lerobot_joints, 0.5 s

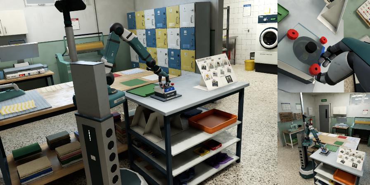R joints 28 14 129 0 0, 483 -213 117, 0 0 -100, 88 -48 0, 23, tips 10 27 124, 23 64 125, 6 65 125. Torso joints 641. Base. Camera -1037 -1169 624, 74 60 -29, 61 -79 -8
{"j1.pos": 28.4, "j2.pos": 13.5, "j3.pos": 129.4, "j4.pos": 0.0, "j5.pos": 0.2, "grip.pos": 24, "thumb_x.pos": 10.5, "thumb_y.pos": 26.6, "thumb_z.pos": 124.3, "index_x.pos": 23.2, "index_y.pos": 63.9, "index_z.pos": 124.8, "middle_x.pos": 6.3, "middle_y.pos": 64.5, "middle_z.pos": 124.7, "t1.pos": 641.3, "forward.pos": 0.0, "left.pos": 0.0, "turn_left.pos": 0.0}

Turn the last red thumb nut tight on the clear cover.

{"j1.pos": 25.1, "j2.pos": 11.4, "j3.pos": 132.5, "j4.pos": -0.7, "j5.pos": 0.4, "grip.pos": 20, "thumb_x.pos": 18.0, "thumb_y.pos": 31.3, "thumb_z.pos": 124.0, "index_x.pos": 24.2, "index_y.pos": 64.9, "index_z.pos": 125.8, "middle_x.pos": 6.3, "middle_y.pos": 64.7, "middle_z.pos": 124.5, "t1.pos": 641.3, "forward.pos": 0.0, "left.pos": 0.0, "turn_left.pos": 0.0}
